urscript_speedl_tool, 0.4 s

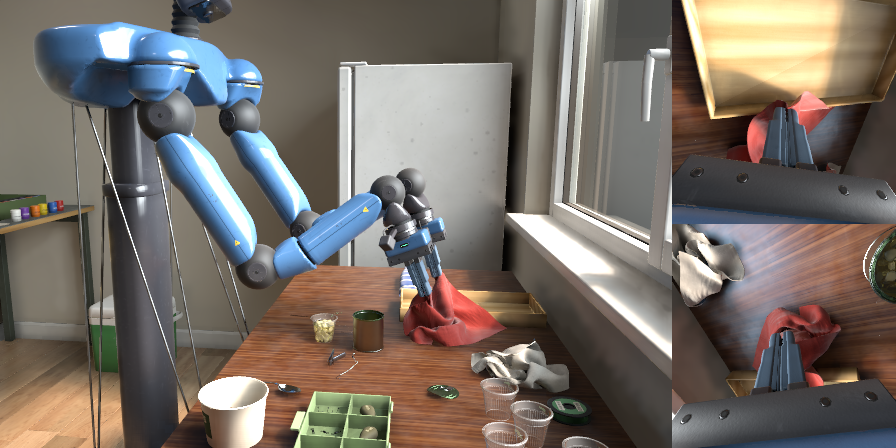R 190 342 1150, 36 93 -12, -88 38 29, 2. L 244 343 1311, 29 95 -8, 92 -30 -25, 1. Base. Camera 1215, 0 17 99, 100 0 0

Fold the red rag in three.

speedl(in_tool([0.000, -0.010, -0.025, 0.00, 0.00, 0.00]), a=5) # right
rq_move(249) # right
speedl(in_tool([0.000, 0.010, -0.028, 0.00, 0.00, 0.00]), a=5) # left
rq_move(252) # left
set_base([0.000, 0.000, 0.000])
